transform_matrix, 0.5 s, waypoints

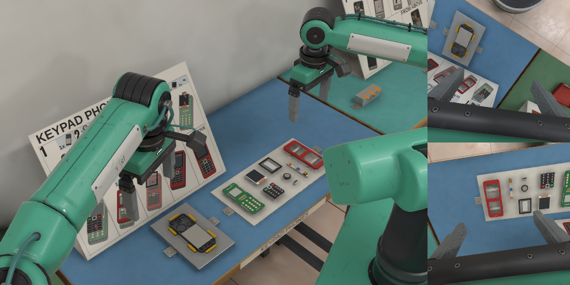R 366 -576 181, -2 2 -100, 29 96 1, 110. L 494 -81 265, 0 0 -100, 0 100 0, 110. Camera 61 505 987, 35 -68 -64, -89 -46 0
right matrix: -0.958 0.285 -0.024 0.366 0.285 0.958 0.019 -0.576 0.029 0.012 -1.000 0.181; gripper: 0.110
left matrix: -1.000 0.000 -0.003 0.494 0.000 1.000 0.002 -0.081 0.003 0.002 -1.000 0.265; gripper: 0.110

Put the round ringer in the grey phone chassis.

right matrix: -0.942 0.336 -0.009 0.377 0.336 0.942 -0.006 -0.491 0.006 -0.008 -1.000 0.101
left matrix: -1.000 0.000 -0.001 0.494 0.000 1.000 0.001 -0.081 0.001 0.001 -1.000 0.265
